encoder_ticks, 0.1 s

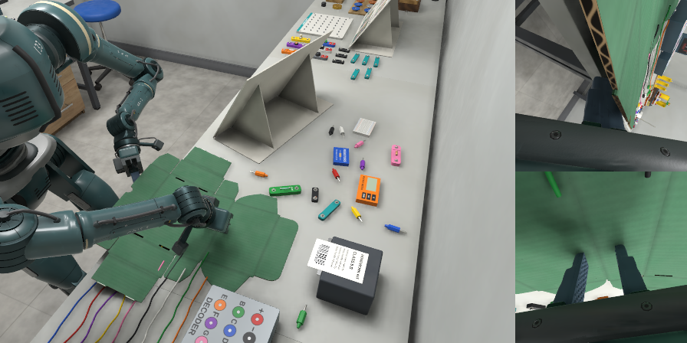R joints 81 29 -100 74 108 -51 133, 551 -63 818, 6 50 -86, -99 12 0, 33. L joints 28 44 -77 133 4 -45 129, 322 -7 815, 48 -69 -54, 31 -45 84, 0. Torso joints 355. Base. Camera 780 -634 1558, -16 72 -68, 98 22 0
2967,2379,910,2896,3281,1469,3559,33,2366,2549,1170,3558,2096,1540,3517,0,355,0,0,2048

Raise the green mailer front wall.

2961,2376,907,2892,3282,1466,3557,34,2459,2539,1198,3594,2217,1475,3500,0,355,0,0,2048
